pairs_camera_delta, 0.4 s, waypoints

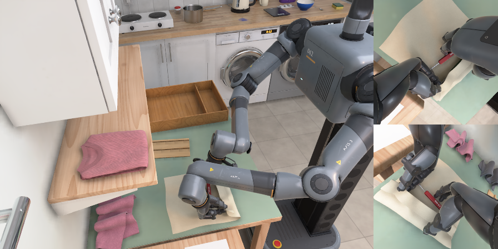R 111 240 1019, 40 65 65, -89 44 11, 80, tips 17 -1 124, 28 95 125, 6 95 125, -13 41 67. L 127 298 942, 86 27 43, 51 -59 -63, 0, tips 17 -38 123, 24 -51 125, 6 -49 125, -14 -42 56. Base. Camera 1699, -5 -77 -64

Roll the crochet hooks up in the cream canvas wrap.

R: position x=+10 y=-2 z=+2 rotation rx=+0.1 ry=+0.4 rz=+0.3 grip=-1 thumb thumb_x=+0 thumb_y=+0 thumb_z=+0 index index_x=+0 index_y=+0 index_z=+0 middle middle_x=+0 middle_y=+0 middle_z=+0 ring ring_x=+0 ring_y=+0 ring_z=+0 | L: position x=+0 y=+0 z=+0 grip=+1 thumb thumb_x=+4 thumb_y=-26 thumb_z=-11 index index_x=-1 index_y=+16 index_z=-7 middle middle_x=+0 middle_y=+12 middle_z=-7 ring ring_x=+0 ring_y=+0 ring_z=+1 | base forward=+0 left=+0 turn_left=+0.0
